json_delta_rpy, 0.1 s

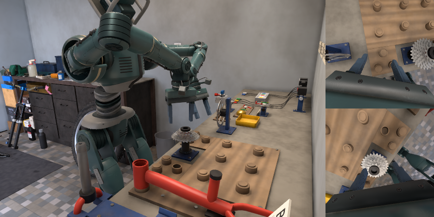R 385 -60 167, -1 1 -100, -72 -69 0, 71. L 392 160 122, 43 -18 -88, -38 -92 0, 69. Base. Camera 777 -834 469, -50 82 -28, 86 51 -3

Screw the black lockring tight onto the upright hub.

{"right": {"position": {"x": 0.0, "y": -15.7, "z": 3.1}, "rotation": {"roll": 0.2, "pitch": -0.1, "yaw": -0.1}, "grip": 0.71}}
